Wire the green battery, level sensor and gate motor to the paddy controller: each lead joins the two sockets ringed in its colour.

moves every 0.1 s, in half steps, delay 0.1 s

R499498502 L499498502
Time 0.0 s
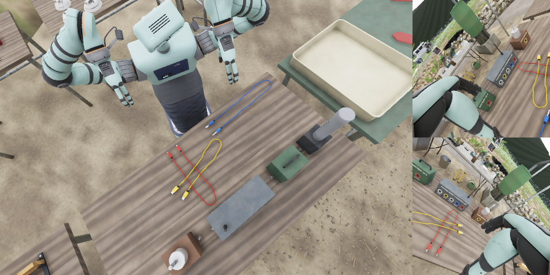C568 R420625346500600500535500406081t513490603i518589604m503590605e351623370 L506629364500600500464500593080t513510603i518411604m503410605e539627431

L505502503501506498500
L514510505500514497500
R500496503 L527524504501526496500
L541534504501538491500
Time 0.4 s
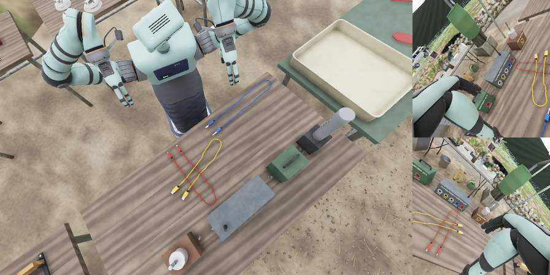C568 R420625346500600500535500406081t513490603i518589604m503590605e351623370 L508631364502600500472500596080t513510603i518411604m503410605e540629432

L550542506502548490500
L553548505501552488500
L554550506499554487500
L556550507499556487500
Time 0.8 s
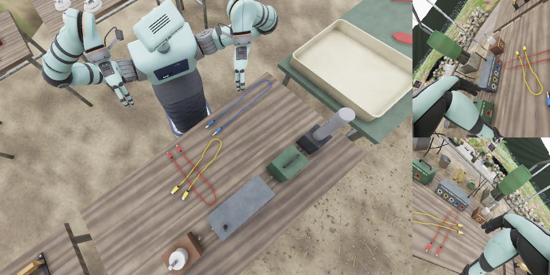C568 R421625346500600500535500406081t513490603i518589604m503590605e351623370 L519642365510599499509500600080t513510603i518411604m503410605e550641435

L556550507496556488500
L554550506495556489500
L554550506495556489500
L556550507494556488500
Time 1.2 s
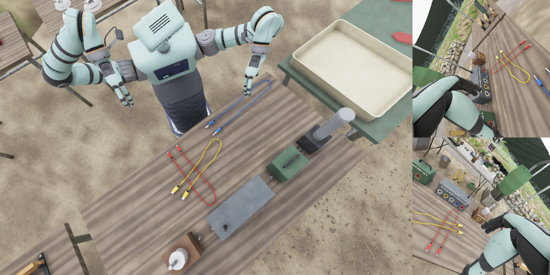C568 R421625346500600500535500406081t513490603i518589604m503590605e351623370 L532654366516598490550501586080t513510603i518411604m503410605e558654442

L556550507492556490500
L556550507492556490500
L553546505491552491500
L547542506490546493500
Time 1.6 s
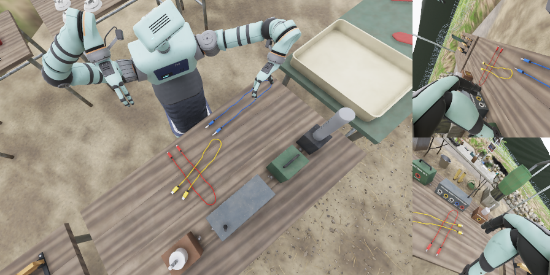C568 R421625346500600500535500406081t513490603i518589604m503590605e351623370 L545665367516596477582500558080t513510603i518411604m503410605e561662448

L535532505492536494500
L522520503495524497500
L510510502497514498500
hold
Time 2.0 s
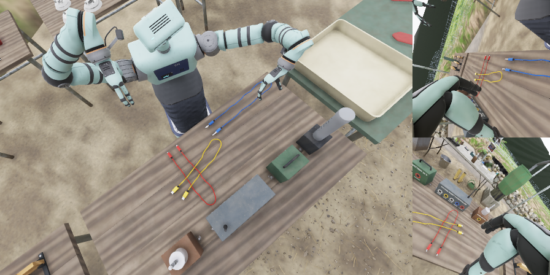C568 R421625346500600500535500406081t513490603i518589604m503590605e351623370 L553672367512594468593501536080t513510603i518411604m503410605e562666449

L498496503501500498500
hold
L497496500
R499498502
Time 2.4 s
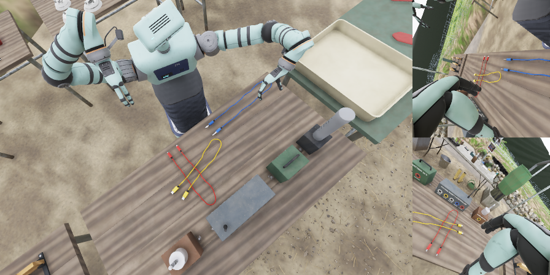C568 R421625346500600500535500406081t513490603i518589604m503590605e351623370 L553672367512594468593500535080t513510603i518411604m503410605e562666449

R502502501501500498500
R509508501503498495500
R516514501507496493500e503506492
R525522503512496489500e502504494
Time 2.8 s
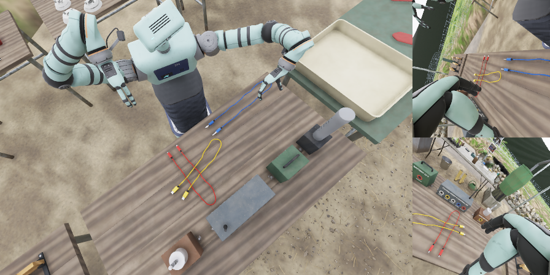C568 R423626346502600502536501407081t513490603i518589604m503590605e351624369 L553672367512594468593500536080t513510603i518411604m503410605e562666449

R533528506516496484500e502508490
R542532510521496481500e503512485
R551536514529498476500e504514483
R558538521538500470500e503516482
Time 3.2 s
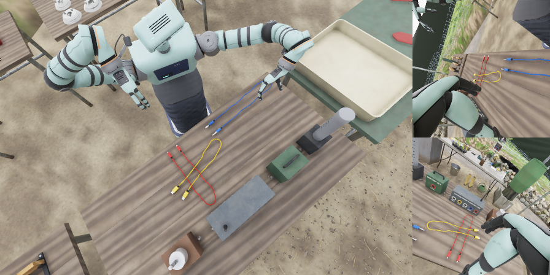C568 R432633348514598517540510409081t513490603i518589604m503590605e351625367 L553672367512594468593500536080t513510603i518411604m503410605e562666449

R563538529548502463500e502520480
R567532537559508458500e501522478
R569524541571516457500e502522477
R570510539584524456500e502524477
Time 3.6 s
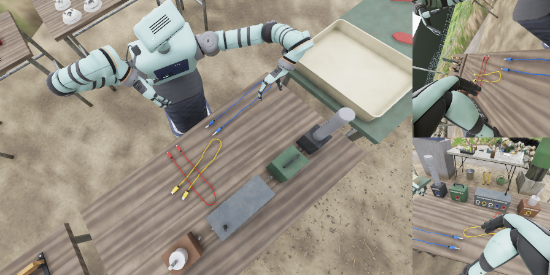C568 R448641356540576551542535416081t513490603i518589604m503590605e352629364 L553672367512594468593500536080t513510603i518411604m503410605e562666449

R569498531597532456500e502526477
R564488513610542458500e500530476
R556478486621550463500e499530477
R548478456631558467500e499532477
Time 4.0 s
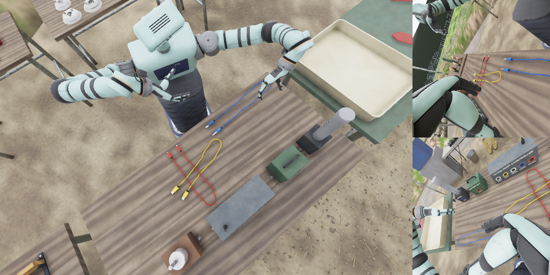C568 R464638362572508569540577450081t513490603i518589604m503590605e352633359 L553672367512594468593500536080t513510603i518411604m503410605e562666449

R538490424642566472500e502532477
R526508396650572478500e502528480
R513532380652578482500
R499556380649580482500
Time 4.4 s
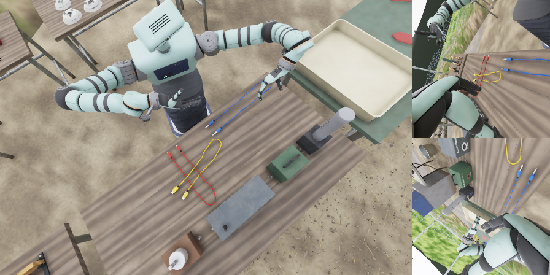C568 R473636341587451495549584524081t513490603i518589604m503590605e352639355 L553672367512594468593500536080t513510603i518411604m503410605e562666449

R486572395642578482500
R473580413631576480500e521502491
R464584433619578481500e525496493
R457584453605578479500e528492495
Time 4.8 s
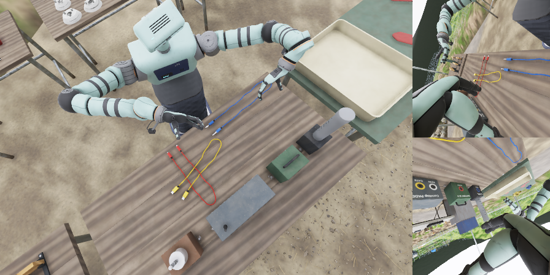C568 R469655315553494415582530549081t513490603i518589604m503590605e355641353 L553672367512594468593500536080t513510603i518411604m503410605e562666449

R452582471593578479500e527488497
R446578487580576480500e527490497
R442570499567576481500e526490498
R442562506556572486500
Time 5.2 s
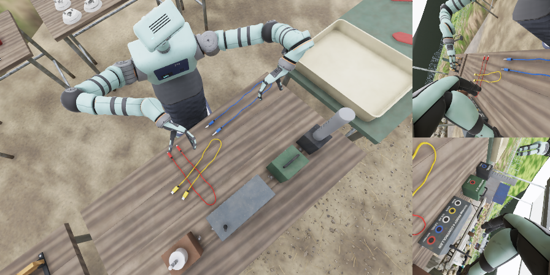C568 R457675309503551414600496501081t513490603i518589604m503590605e359639352 L553672367512594468593500536080t513510603i518411604m503410605e562666449

R446552511545568488500
R448542515536564491500
R452532520526556494500e518494498
R457524519518548495500e518500495
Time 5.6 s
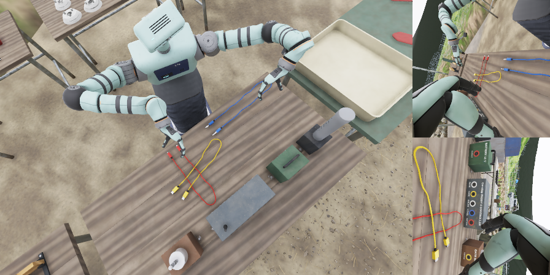C568 R444688312472576442587495451081t513490603i518589604m503590605e363637353 L553672367512594468593500536080t513510603i518411604m503410605e562666449

R464518516514540498500e517498497
R471512514510532500500e514498498
R479508509506524499500
R485504507503514500500
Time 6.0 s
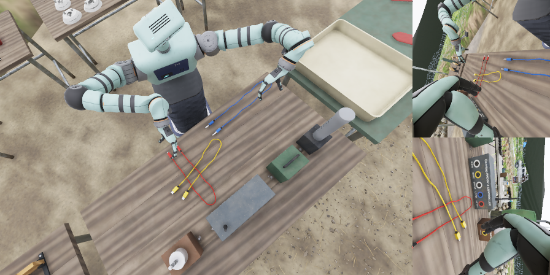C568 R437692316459581459570499428081t513490603i518589604m503590605e366636353 L553672367512594468593500536080t513510603i518411604m503410605e562666449

R492498504502506501500
hold
hold
hold
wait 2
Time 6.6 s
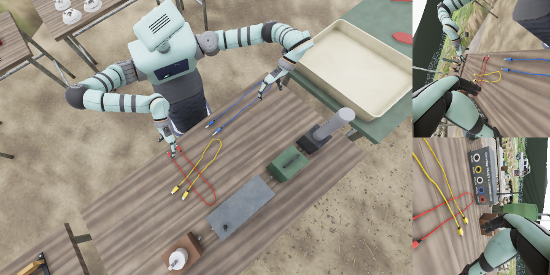C568 R436693317457582462566500425081t513490603i518589604m503590605e367635353 L553672367512594468593500536080t513510603i518411604m503410605e562666449

R495496504
R495494504
hold
hold
R497498500
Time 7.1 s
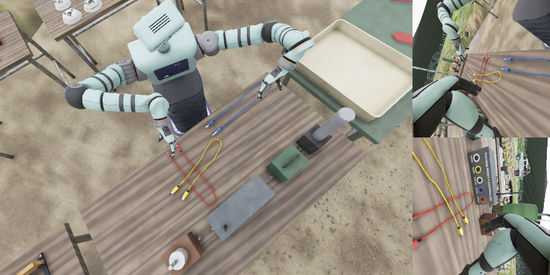C568 R435692317457582462567500425081t513490603i518589604m503590605e366635353 L553672367512594468593500536080t513510603i518411604m503410605e562666449

hold
Ri499500500m500496500
Ri498500500m500476497
Ri496500500m501454480
Ri496500500m501454466
Rm501470461
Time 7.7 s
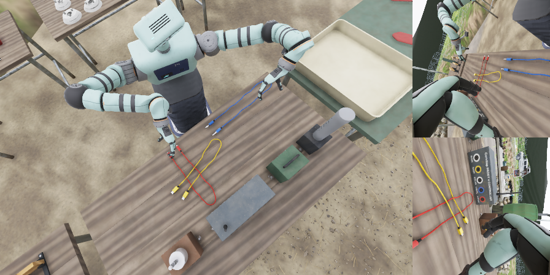C568 R435692317457582462567500425075t513490603i516589604m504567602e366635353 L553672367512594468593500536080t513510603i518411604m503410605e562666449

Rm500489477
hold
Rm501499495
hold
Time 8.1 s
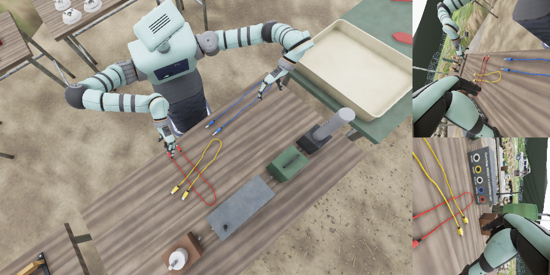C568 R435692317457582462567500425060t513489603i513588604m505537566e366635353 L553672367512594468593500536080t513510603i518411604m503410605e562666449

hold
Rm500500499 L494498501
hold
hold
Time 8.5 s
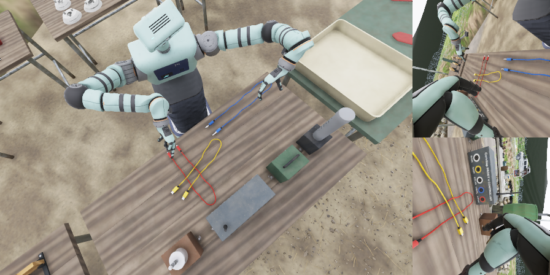C568 R435692317457582462567500425060t513489603i513588604m506536562e366635353 L553672367512594468593500536080t513510603i518411604m503410605e562666449

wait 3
L495494504
L495492504
hold
hold
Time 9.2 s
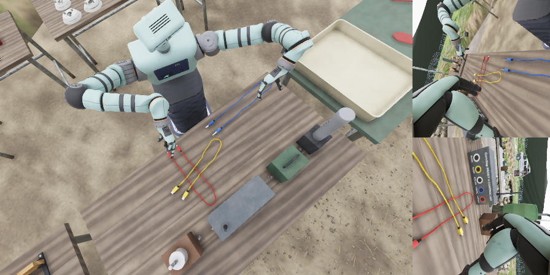C568 R435692317457582462567500425060t513489603i513588604m505536562e366635353 L552672367512594468593500536080t513510603i518411604m503410605e562666449

hold
B503496503
B509488510
B517479519
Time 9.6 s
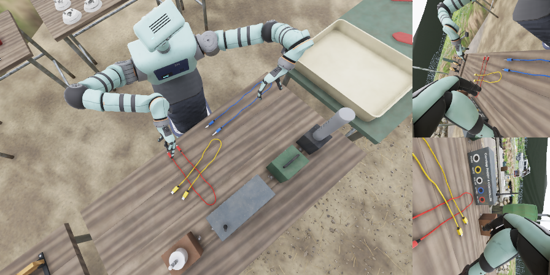C568 R436692316457582461567500426060t513489603i513588604m505536562e366635352 L553672368512594468593500536080t513510603i518411604m503410605e562666449

B524470526
B531462532
B536456537
B538453540
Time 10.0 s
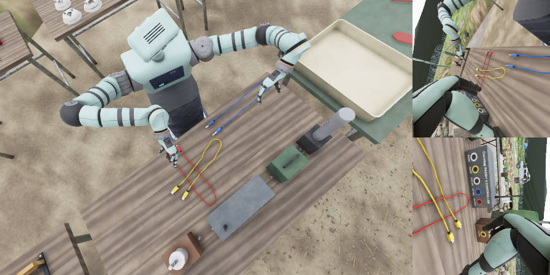C568 R439692301461582458573500432060t513489603i513588604m505536562e367635334 L551672362515594469590500544080t513510603i518411604m503410605e554666445

B538453541
B537455540
B534459536
B529465530
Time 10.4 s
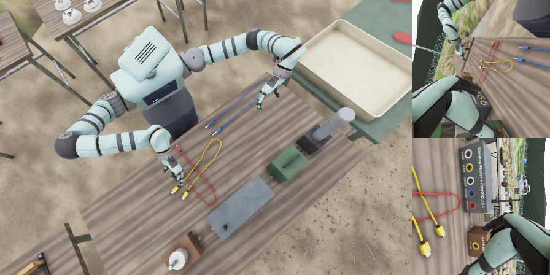C568 R446693281466582454581500442060t513489603i513588604m505536562e371635305 L550672356519594472583500555080t513510603i518411604m503410605e543666439

B522472523
B514481516
B506492508
hold
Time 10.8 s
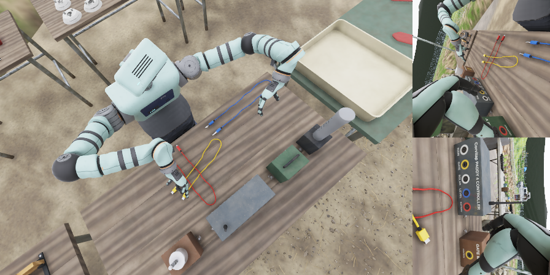C568 R451693270469582452585500447060t513489603i513588604m505536562e375635287 L549672351521594473580500560080t513510603i518411604m503410605e536666434

hold
hold
hold
hold
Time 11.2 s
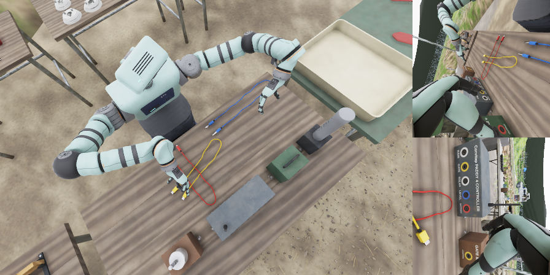C568 R452692272469582451585500447060t513489603i513588604m505536562e375635287 L550672353521594472580500560080t513510603i518411604m503410605e536666434

hold
hold
hold
hold
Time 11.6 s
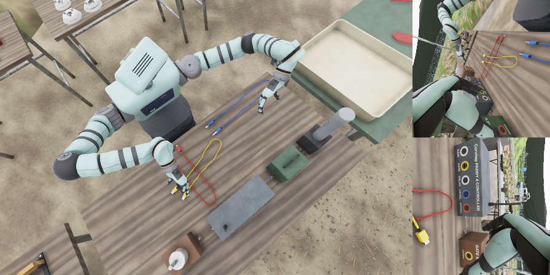C568 R452692271469582451585500447060t513489603i513588604m505536562e375635287 L550672353521594473580500560080t513510603i518411604m503410605e536666434

R500516500t500501501i500498501
R501536498t500507501i500493500
R503558500t500510499i500488494
R506576502t500513494i500487490
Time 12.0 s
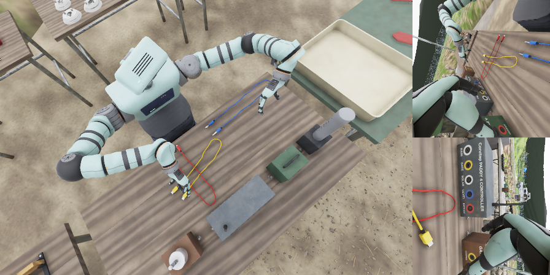C568 R452698271469582451585500447055t513492604i513583605m505536562e377637286 L550672353521594473580500560080t513510603i518411604m503410605e536666434

R506582502i500489487
R503580500i500490491
R500574500501498498500t497499492i500490495
R499566502i500497498
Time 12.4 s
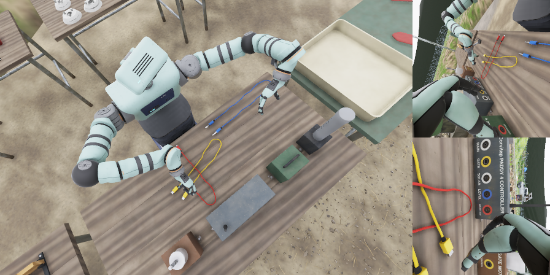C568 R454717271469582451585501447030t514509607i513567592m505536562e384645282 L550672353521594473580500560080t513510603i518411604m503410605e536666434

R496550502t499499488i501496500
R496534502t499505492i500498500
R497516500t500510494
R497502500t500502500i500497499
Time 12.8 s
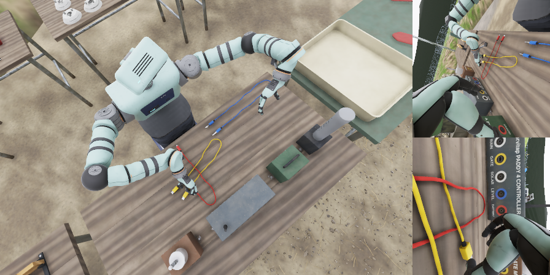C568 R454727271470582451585500448027t513510593i514562591m505536562e387652280 L550672353521594473580500560080t513510603i518411604m503410605e536666434

Rt501509499i502489496m500500498
Rt501504499i500500501m500500501
R499498502t500505497i500497500m500500498
R499508502t500501499i500500502m500500501
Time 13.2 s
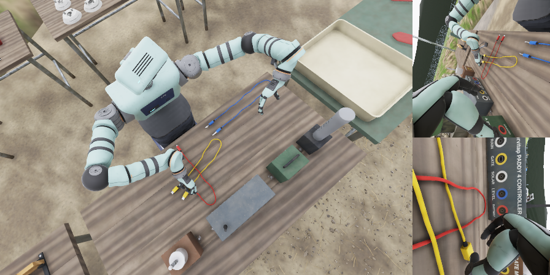C568 R454728271470582451585500448017t514517591i514557590m505536562e387652280 L550672353521594473580500560080t513510603i518411604m503410605e536666434

R496520502498502499500t500503500i500497501
R496522502e516514499
R497520500t501504500i500499500e511514498
R497516500e507512497
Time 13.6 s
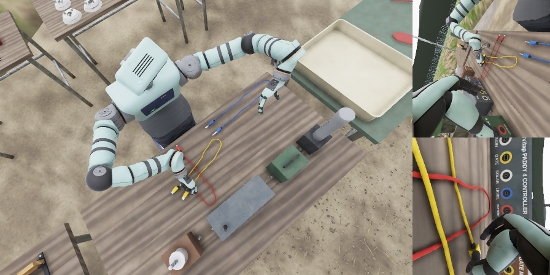C568 R454732271470582451585500447013t514520591i514556592m505536562e389654279 L550672353521594473580500560080t513510603i518411604m503410605e536666434

R497512500t500502499i500497499
Rt500501500i500499500
R497500500i500499500
Rt500503499i500497499m500500498
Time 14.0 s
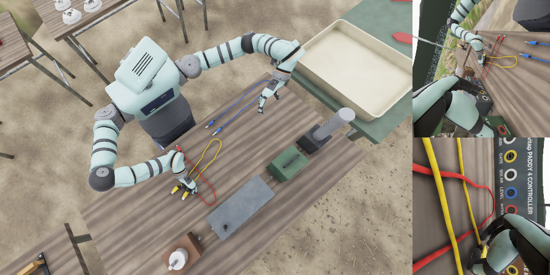C568 R454735271470582451585500447010t514523590i515554591m505536562e390656279 L550672353521594473580500560080t513510603i518411604m503410605e536666434

Rt501504500i501495500m500500501
Rt501505500m500500501
Ri500496501m500500501
Rt500503500i500495500
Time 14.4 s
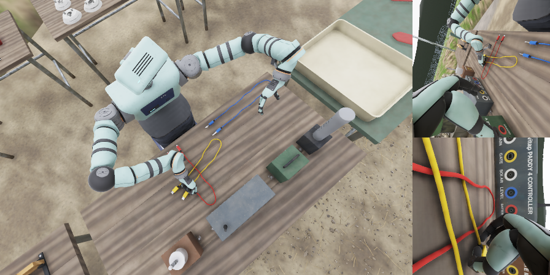C568 R454735271470582451585500447004t515526590i515550591m505536563e390656279 L550672353521594473580500560080t513510603i518411604m503410605e536666434

hold
Rt500502500i501495500
Rt500503500i501495500
Rt500499500i500499500
Rt500503499i500496498m500500499
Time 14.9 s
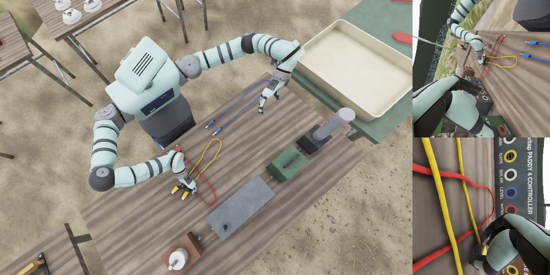C568 R454735271470582451585500447000t515529591i516545592m505536562e390656279 L550672353521594473580500560080t513510603i518411604m503410605e536666434

Rt500506497i501494496m500500497
hold
Rt500504498i501496498m500500497
Rt500503499m500500497
hold
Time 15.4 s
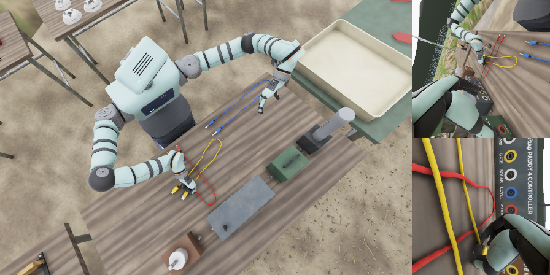C568 R454735271470582451585500447000t515529590i516544592m505536559e390656279 L550672353521594473580500560080t513510603i518411604m503410605e536666434

Rm500500498
hold
R497496500
R497482500
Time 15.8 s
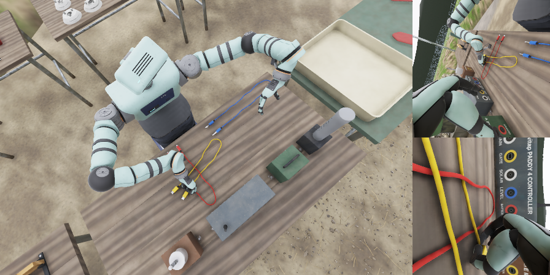C568 R454735271470582451585500447000t515529590i516544592m505536557e390656279 L550672353521594473580500560080t513510603i518411604m503410605e536666434

R497466500
R499458502
R499454502
R497452500
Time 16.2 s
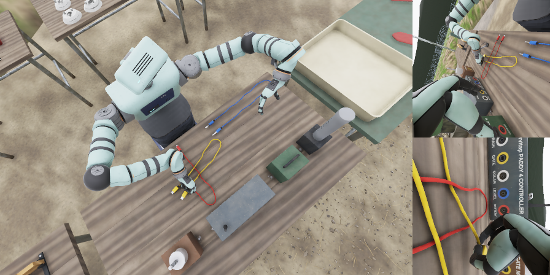C568 R454728271470582451585500447000t515529590i516544592m505536557e388653280 L550672353521594473580500560080t513510603i518411604m503410605e536666434

R500450503500498500500
R510446507500492500500
R521446515501482498500
R545458527504466498500
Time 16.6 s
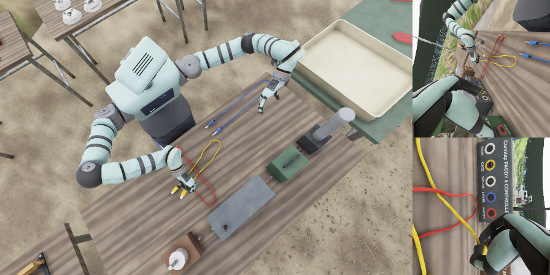C568 R456717273472582450587500451000t515529590i516544592m505536557e385647281 L550672353521594473580500560080t513510603i518411604m503410605e536666434

R565474536504452498500e512504501
R576486541504444498500
R582494543506440499500t500504498m500501499
R586498545506438499500t501505498i501495497m500501498
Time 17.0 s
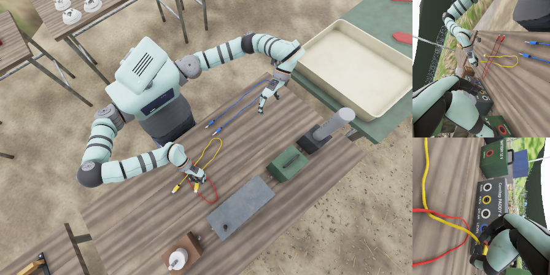C568 R472712281492584446599500486000t515529590i516544592m505536557e386647282 L550672353521594473580500560080t513510603i518411604m503410605e536666434

R584498544506436499500i501494497
R584498544506436499500t501506497m500500498
R583500541506438499500t501507497i501493496m500500498
R582510533506444499500
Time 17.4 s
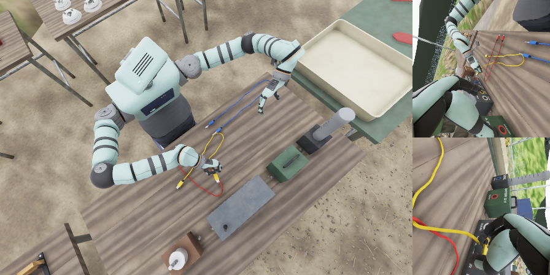C568 R492712291516586452594501533000t515530590i517544592m505537554e394652282 L550672353521594473580500560080t513510603i518411604m503410605e536666434

R577520520506452499500
R559536500503468500500
R539546483501484498500
R521542481
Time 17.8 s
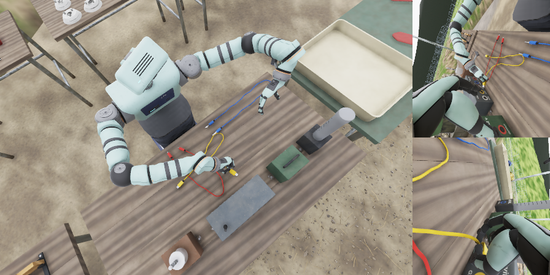C568 R508719293529587461580500560000t515530590i520543592m505537553e406662284 L550672353521594473580500560080t513510603i518411604m503410605e536666434

R509530484
R503514492
R498502499500500500500t500505498i497496497
Rt500503499i497497498
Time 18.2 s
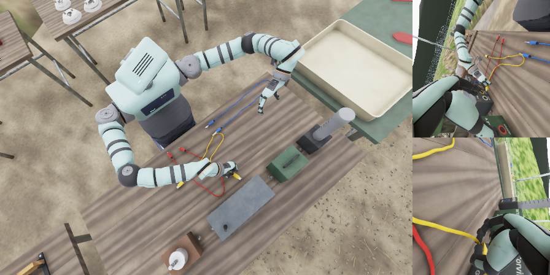C568 R510724290530587462579500561000t515530590i520543592m505537553e409669284 L550672353521594473580500560080t513510603i518411604m503410605e536666434

Rm500500501
Rm500500502
hold
R497496498501502498500
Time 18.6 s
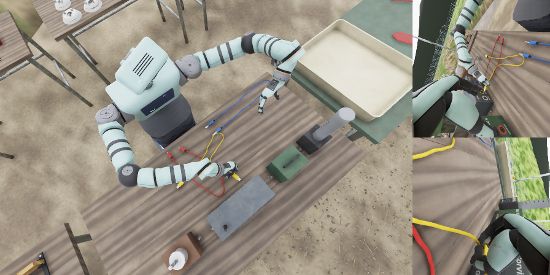C568 R510724290530587462579500561000t514530591i516544592m505537554e409670284 L550672353521594473580500560080t513510603i518411604m503410605e536666434

R496496495504504498500
R497496493507506497500
R498496489508508496500
R498496486509510494500e497504498
